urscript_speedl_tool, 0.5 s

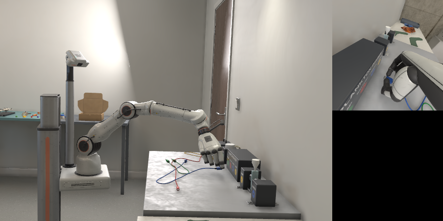R 298 467 1685, 33 94 2, 4 1 -100, 3, tips 25 49 155, 26 82 157, 9 64 89, -14 61 79, -32 60 71. Base. Camera 507, 0 11 99, 100 -3 0

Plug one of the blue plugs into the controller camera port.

speedl(in_tool([-0.082, 0.001, 0.043, 0.00, -0.13, 0.03]), a=5)
rq_move(255)
set_thumb([-0.001, 0.000, -0.001])
set_index([0.000, -0.002, -0.002])
set_middle([0.000, 0.000, 0.000])
set_ring([0.000, 0.000, 0.000])
set_little([0.000, 0.000, 0.000])
set_base([0.000, 0.000, 0.000])
